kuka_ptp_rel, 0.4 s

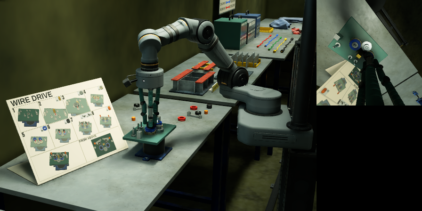R joints 35 -82 36 68 -27 92 124, 481 222 141, -1 -1 -100, -97 25 1, 27. Torso joints 717. Base. Camera 181 1736 699, 17 -94 -31, -98 -18 1

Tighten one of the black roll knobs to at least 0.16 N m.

PTP_REL {A1 0.56, A2 -0.67, A3 0.11, A4 -0.26, A5 -0.10, A6 0.01, A7 12.84}
GRIP(41.8)
